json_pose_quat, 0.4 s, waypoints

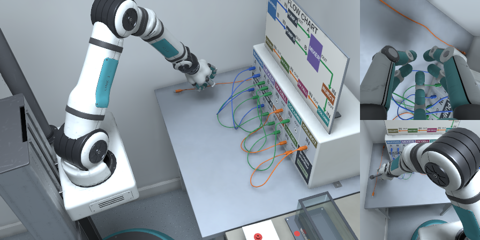R 569 383 124, 47 32 -82, 76 -62 19, 28, tips 0 -22 147, 22 -7 146, 13 18 146, -13 18 147, -21 -7 147. Camera 163 -771 1170, 16 68 -72, 94 -33 -10
{"arm": {"position": [0.569, 0.383, 0.124], "rotation": [0.039, -0.849, -0.436, -0.296], "gripper": 0.028, "thumb": [0.000, -0.022, 0.147], "index": [0.022, -0.007, 0.146], "middle": [0.013, 0.018, 0.146], "ring": [-0.013, 0.018, 0.147], "little": [-0.021, -0.007, 0.147]}}

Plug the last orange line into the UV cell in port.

{"arm": {"position": [0.542, 0.425, 0.124], "rotation": [0.062, -0.740, -0.622, -0.248], "gripper": 0.029, "thumb": [0.000, -0.023, 0.147], "index": [0.022, -0.006, 0.147], "middle": [0.013, 0.017, 0.146], "ring": [-0.013, 0.019, 0.147]}}
